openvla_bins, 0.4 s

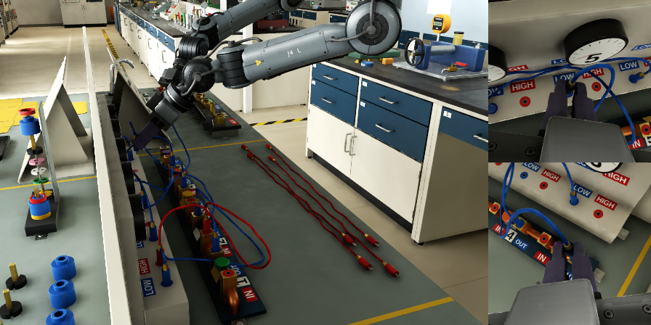R -218 -139 1220, -35 90 -26, -87 -20 46, 11. L -233 -48 1001, -68 67 29, 3 -37 93, 11. Base. Camera 493, 0 -92 -39

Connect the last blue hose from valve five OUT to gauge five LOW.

126 162 142 122 130 130 1 122 160 146 129 123 131 1 128 128 128
